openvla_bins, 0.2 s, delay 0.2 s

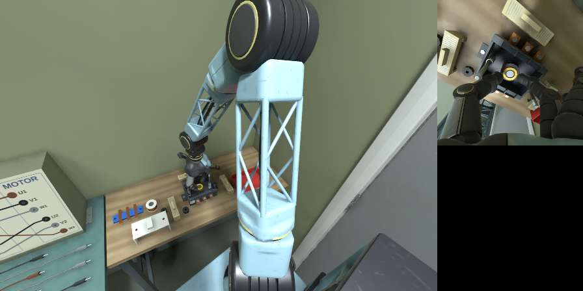R -94 178 895, 0 75 66, 57 -54 61, 28, tips 0 -27 176, 30 124 157, 0 25 178, -30 125 157. Camera 1647, 0 -75 -66

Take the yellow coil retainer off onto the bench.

128 128 128 128 128 128 46 128 129 128 128 128 128 128 127 128 128 128 128
